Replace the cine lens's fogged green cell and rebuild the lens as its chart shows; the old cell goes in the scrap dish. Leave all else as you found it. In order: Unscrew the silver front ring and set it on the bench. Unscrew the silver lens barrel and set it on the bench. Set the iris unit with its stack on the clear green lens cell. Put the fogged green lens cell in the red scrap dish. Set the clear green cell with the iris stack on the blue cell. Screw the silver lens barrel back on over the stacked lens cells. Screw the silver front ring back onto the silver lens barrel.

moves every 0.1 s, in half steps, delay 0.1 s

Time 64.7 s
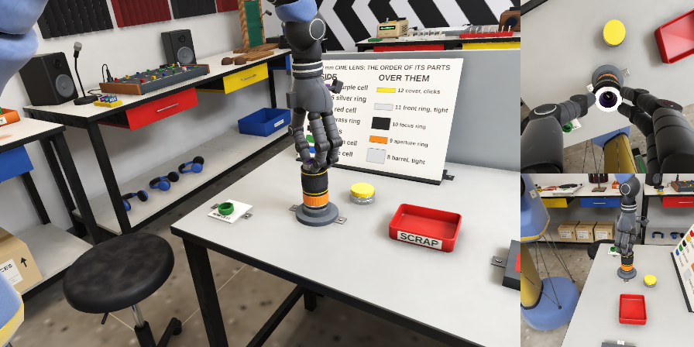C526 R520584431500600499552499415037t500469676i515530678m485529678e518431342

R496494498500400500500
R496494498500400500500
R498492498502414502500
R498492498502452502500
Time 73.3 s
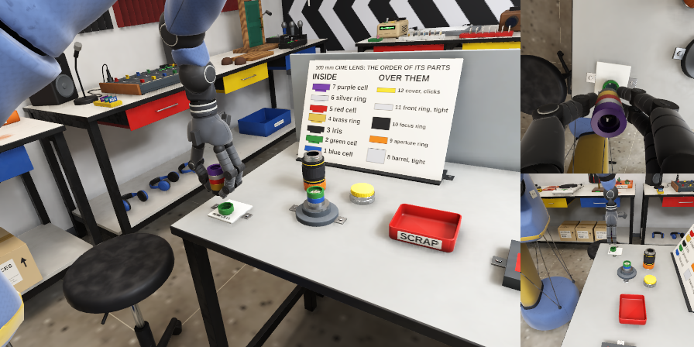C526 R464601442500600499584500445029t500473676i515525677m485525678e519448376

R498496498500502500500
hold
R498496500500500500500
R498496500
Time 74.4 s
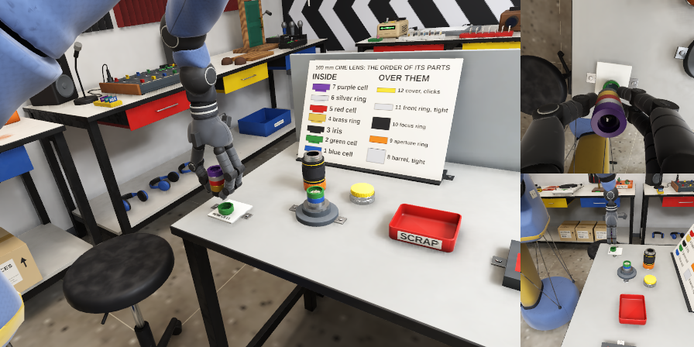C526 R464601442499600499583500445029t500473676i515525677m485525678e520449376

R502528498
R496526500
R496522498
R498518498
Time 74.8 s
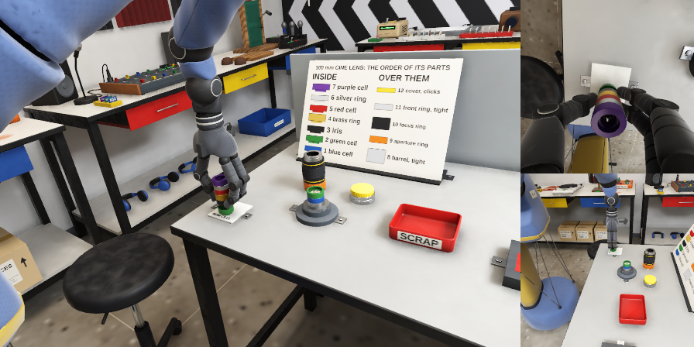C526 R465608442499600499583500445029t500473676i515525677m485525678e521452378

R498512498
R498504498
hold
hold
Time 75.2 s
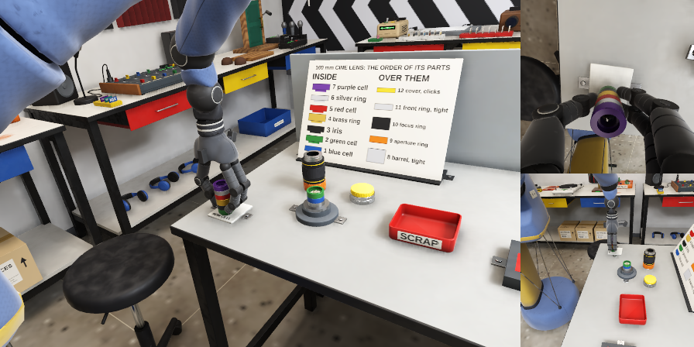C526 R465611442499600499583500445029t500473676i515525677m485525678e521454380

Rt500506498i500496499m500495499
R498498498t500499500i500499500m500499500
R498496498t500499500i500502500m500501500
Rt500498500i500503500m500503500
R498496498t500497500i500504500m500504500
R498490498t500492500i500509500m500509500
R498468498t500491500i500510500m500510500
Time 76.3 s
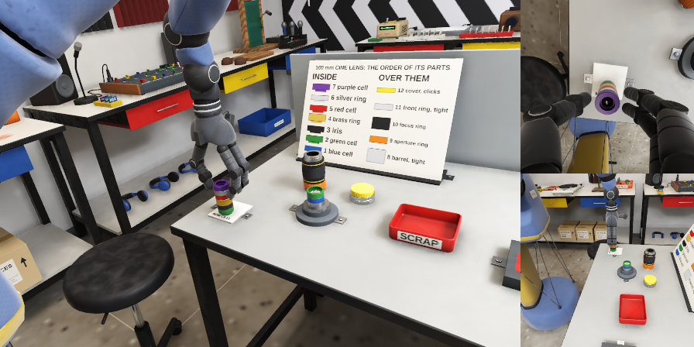C526 R466597442499600500583500445054t500461676i515537678m485538678e521448374

R579440485e532502413
R607468480e536514410
R619488475e537524416
R623498475e535530424
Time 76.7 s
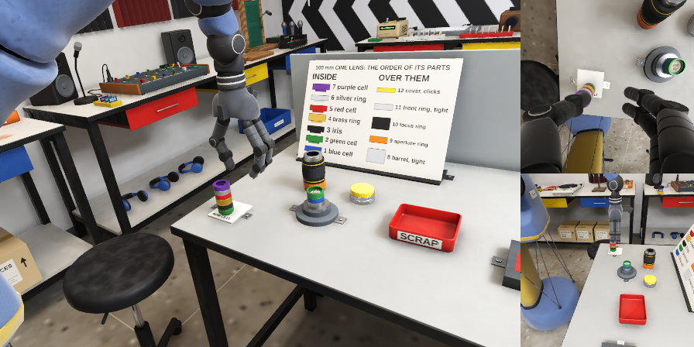C526 R484587438498600500583501445054t500461676i515538678m485538678e527447355

R623502475e531532433
R619512475e528534443
R607524478e522536461
R579542483e519536481
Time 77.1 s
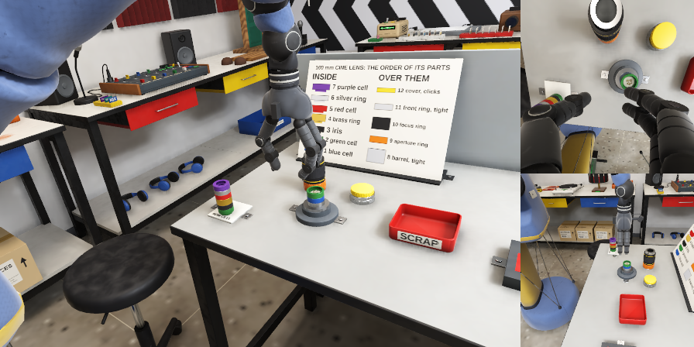C526 R510589433498600500583502445054t500461676i515538678m485538678e534454338

R548556488e516536501
R520554495e513530513
R504540498
R498522498
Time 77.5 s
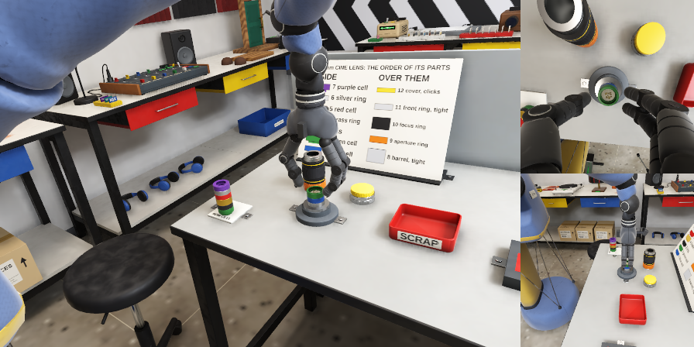C526 R520600431498600499583501445054t500461676i515538678m485538678e537461337

R498508498
hold
R498498498
hold
hold
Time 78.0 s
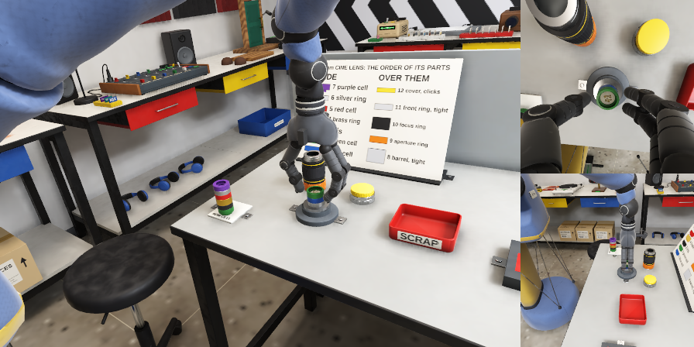C526 R520602431499600499583500445054t500461676i515538678m485538678e537462338

R496496500500496500500t500503500i500496500m500496500
R496496500500492500500t500511500i500489500m500488500
R496498500t500511500i500489500
Rt500511500i500489500m500488500
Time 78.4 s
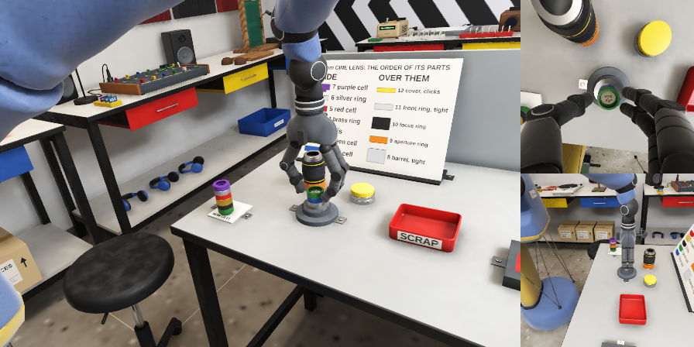C526 R519602431499600499585500448041t500468676i515531678m485531678e537461338

Rt500501500i500500501m500499500
Rt500502499i500498499m500498499
Rt500508497i500495498m500495498
Rt500512496i500491497m500491497
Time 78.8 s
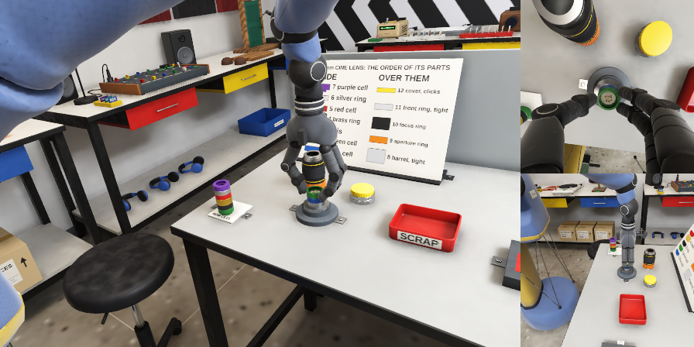C526 R519602431499600499585500448032t500472676i515527678m485526678e537461338

hold
R498492498t500512496i500490497m500490497
R500480498t500511497
R508468494
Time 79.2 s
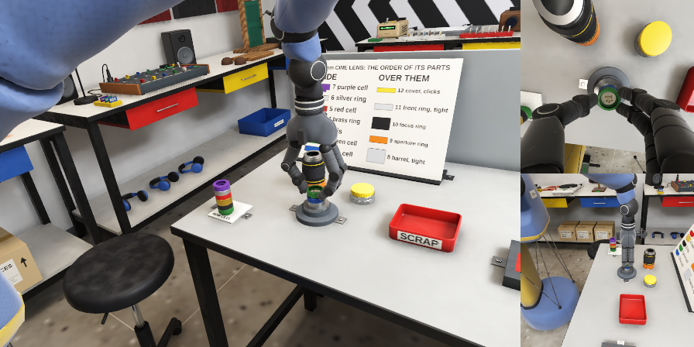C526 R519602431499600499585500448029t500474675i515526677m485525677e537461338

R531472481
R557482468
R582492457500502500500e516530439
R596496448e517536435
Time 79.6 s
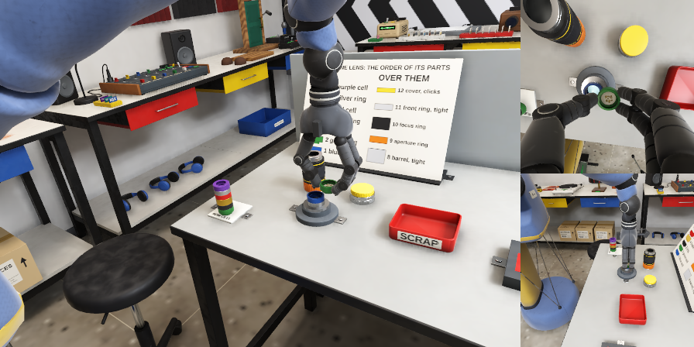C526 R529597426499600499585501448029t500474676i515526677m485525677e538461330

R604498444500502498500e513534435
R606496444e510530442
R604496444498504498500e508528450
R600496444e506526460
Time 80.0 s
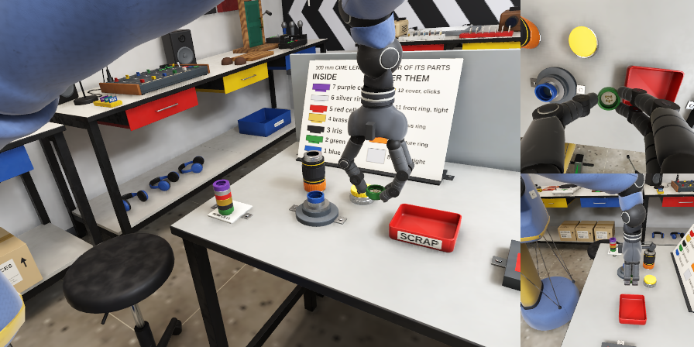C526 R552597414498600500584501446029t500474676i515526677m485525677e541469315

R588504450e507526470
R572510459
R549518474
R527524485500502496500
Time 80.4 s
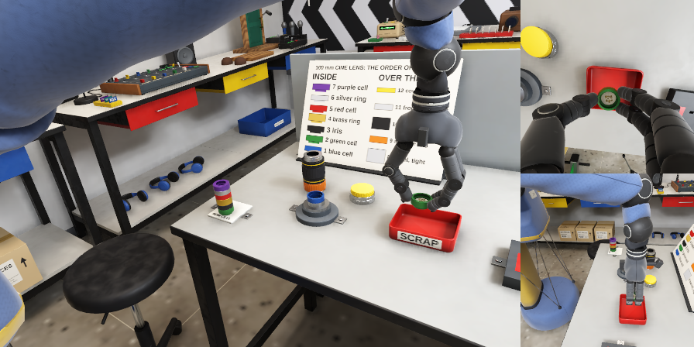C526 R570600404498600500584501445029t500474676i515526677m485525677e542474306

R512516492
R502502496500500498500
hold
hold
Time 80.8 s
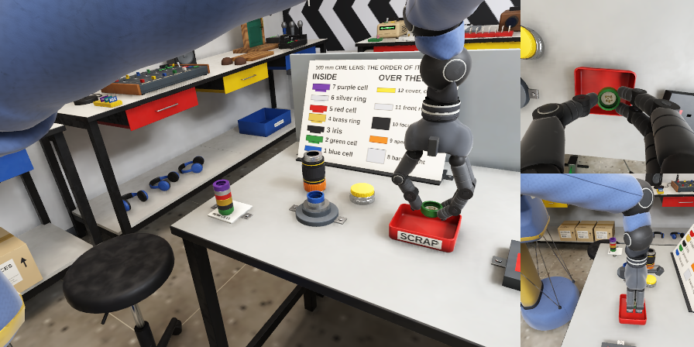C526 R573603403499600499583500445029t500474676i515526677m485525677e542476306

R488502500
R480512503
R484522501
R492530498
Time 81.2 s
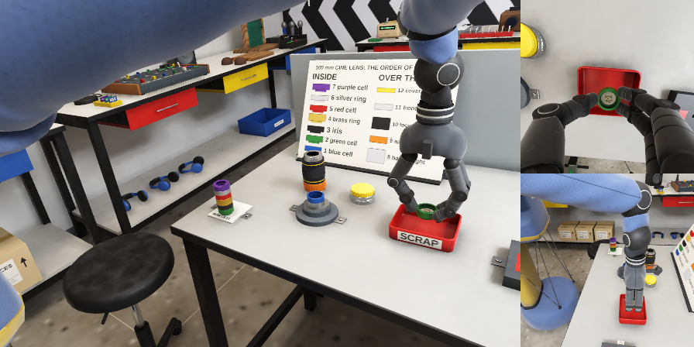C526 R570605403500600499583500445029t500474676i515526677m485525677e543476306

R494530498
R496526500
R498518500
R498512500
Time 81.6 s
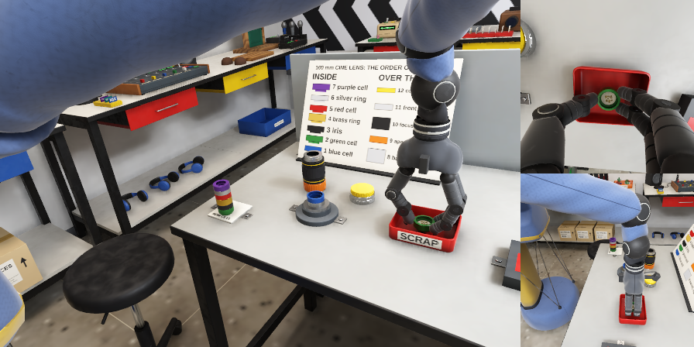C526 R570612403499600499583500445029t500474676i515526677m485525677e543478308

R498506498
hold
hold
R498496498t500509497i500493498m500493498
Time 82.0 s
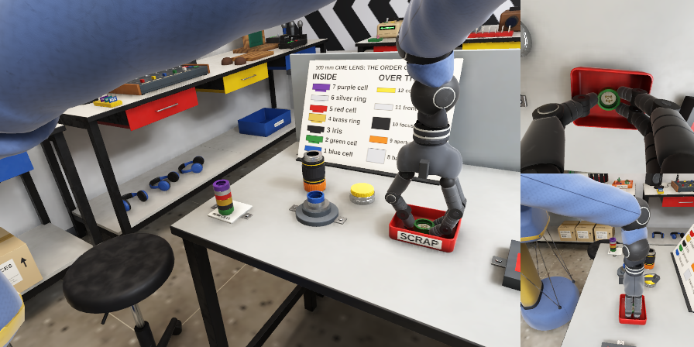C526 R570614403499600499583500445029t500474676i515526677m485525677e544479309

R496494498t500503499i500498499m500498499
Rt500499500i500501500m500501500
R498492500t500498500i500502500m500502500
Rt500497500i500503500m500503500
R498490498
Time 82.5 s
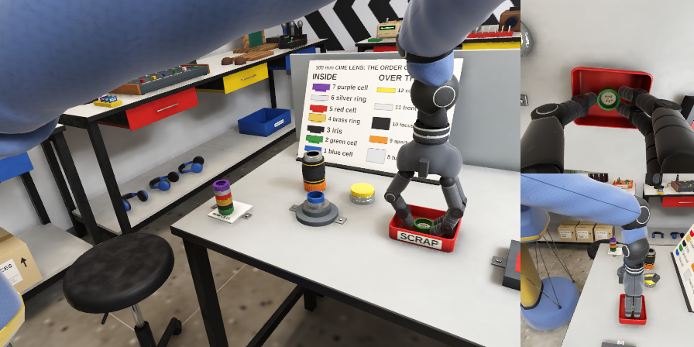C526 R570613403499600499583500445034t500471676i515528677m485527677e544479309

R498470498i500501500
R496444500t500499500i500501500m500502500e496490492
R484420505t500498500e492478490
R466412509e490468496
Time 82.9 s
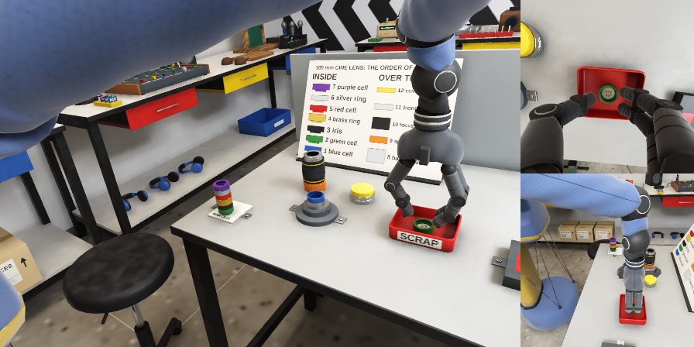C526 R569605403500600500583500445038t500469676i515530677m485530677e543477307

R435418521t500499501i500501501e488462508
R405434532e489462520
R389456539e491466534
R382474541m500501501e492468544
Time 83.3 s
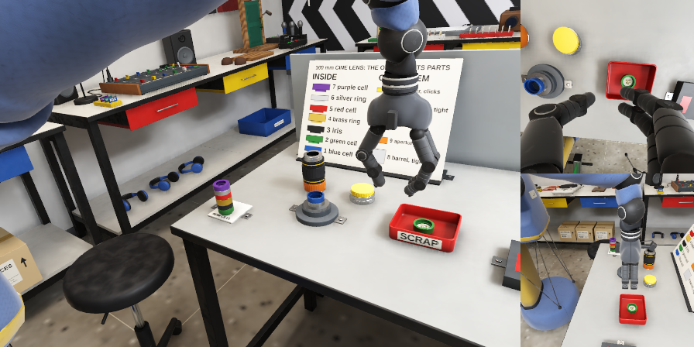C526 R554590409500600500583500445040t500468677i515531678m485530678e540470306

R378488541e492470550
R378492543e492472556
R378494543e491474562
R376498543e489474569
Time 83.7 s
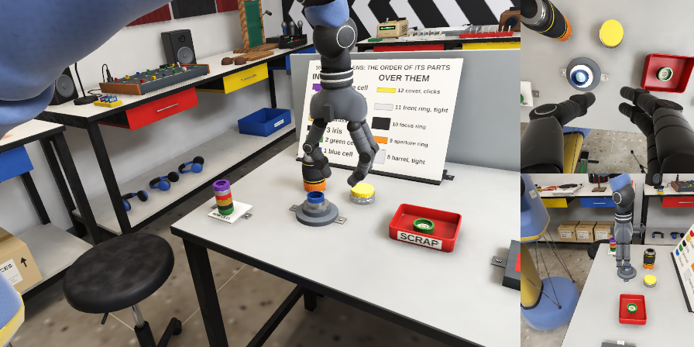C526 R529587419501600499583499445041t500468677i515531678m485532678e538461317

R376498541e485474573
R376498543e483474577
R376498543e479476583
R376498543e474476587
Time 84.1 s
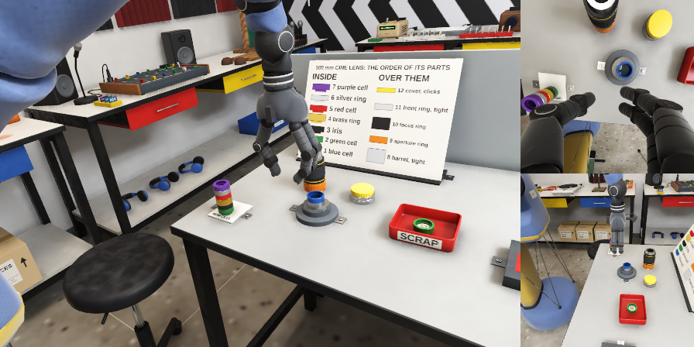C526 R502587428501600499583499445041t500468677i515531678m485532678e533453335

R380498541e470478587
R385498539e469482583
R399498534e471488575
R415498528e477494563
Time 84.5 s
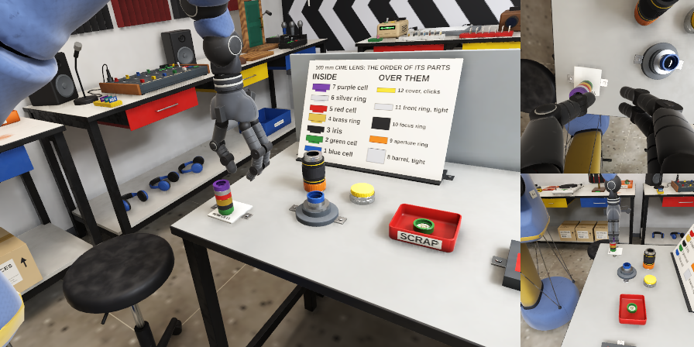C526 R478587438501600499583499445041t500468677i515531678m485532678e526446355

R437500521
R455502514
R474500507
hold
